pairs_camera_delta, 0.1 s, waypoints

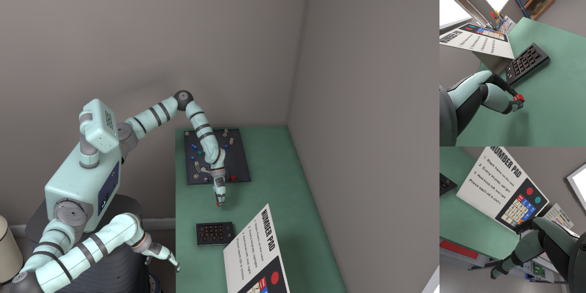R -182 375 1280, -3 77 63, 98 16 -14, 81, tips 13 -10 103, 18 89 104, 3 90 105. L -3 237 1723, -2 80 60, -32 -57 76, 4, tips 12 -28 105, 13 -52 105, 6 -38 53. Camera 1331, 3 -77 -63

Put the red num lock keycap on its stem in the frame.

R: position x=+0 y=+1 z=+0 rotation rx=+0.1 ry=+0.0 rz=+0.0 thumb thumb_x=+0 thumb_y=+0 thumb_z=+0 | L: position x=+5 y=+57 z=-69 rotation rx=-0.8 ry=+9.3 rz=+7.4 grip=-4 thumb thumb_x=+1 thumb_y=-8 thumb_z=-2 index index_x=+1 index_y=+7 index_z=-2 middle middle_x=+0 middle_y=+1 middle_z=+1
